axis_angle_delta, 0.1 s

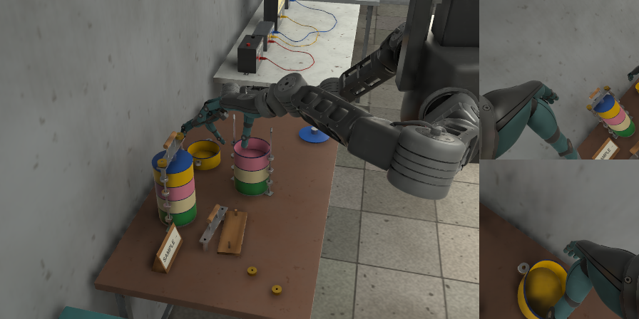R 696 -360 93, 0 0 -100, 99 -14 0, 96, tips 15 -30 112, 21 124 112, 4 125 113, -12 125 110. L 550 158 475, 41 -8 -91, -82 40 -41, 96, tips 15 12 123, 21 -106 124, 4 -106 125, -13 -107 122. Base. Camera 430 1193 1125, 7 -81 -58, -100 -8 -1

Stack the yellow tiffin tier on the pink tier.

right position: 0.0 0.0 -2.3; rotation: -0.72 -0.15 0.67 0.6; thumb: 0.0 0.0 0.0; middle: 0.0 0.0 0.0
left position: 0.0 0.0 0.0; thumb: 0.0 0.0 0.0
base: 0.0 0.0 0.0
